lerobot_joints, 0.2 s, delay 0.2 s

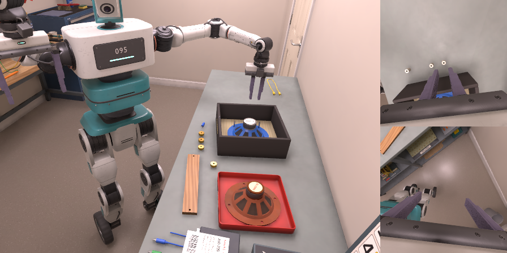R joints -2 119 36 116 -47 103 -139, 297 -325 361, 0 0 -100, 0 -100 0, 128. L joints 71 95 -74 91 -88 87 -47, 344 587 110, 0 -1 -100, 68 73 0, 29. Torso joints 401. Base. Camera 1121 -373 717, -67 49 -55, 58 82 2
{"right_j1.pos": -1.5, "right_j2.pos": 119.4, "right_j3.pos": 36.2, "right_j4.pos": 116.0, "right_j5.pos": -47.5, "right_j6.pos": 103.1, "right_j7.pos": -138.6, "right_grip.pos": 100, "left_j1.pos": 70.7, "left_j2.pos": 94.6, "left_j3.pos": -73.6, "left_j4.pos": 91.0, "left_j5.pos": -88.1, "left_j6.pos": 87.2, "left_j7.pos": -46.6, "left_grip.pos": 23, "t1.pos": 401.0, "forward.pos": 0.0, "left.pos": 0.0, "turn_left.pos": 0.0}

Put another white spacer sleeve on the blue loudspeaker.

{"right_j1.pos": -1.5, "right_j2.pos": 119.5, "right_j3.pos": 36.2, "right_j4.pos": 116.0, "right_j5.pos": -47.5, "right_j6.pos": 103.1, "right_j7.pos": -138.6, "right_grip.pos": 100, "left_j1.pos": 65.1, "left_j2.pos": 93.9, "left_j3.pos": -78.6, "left_j4.pos": 89.4, "left_j5.pos": -88.2, "left_j6.pos": 76.5, "left_j7.pos": -43.3, "left_grip.pos": 23, "t1.pos": 401.1, "forward.pos": 0.1, "left.pos": 0.0, "turn_left.pos": 0.0}
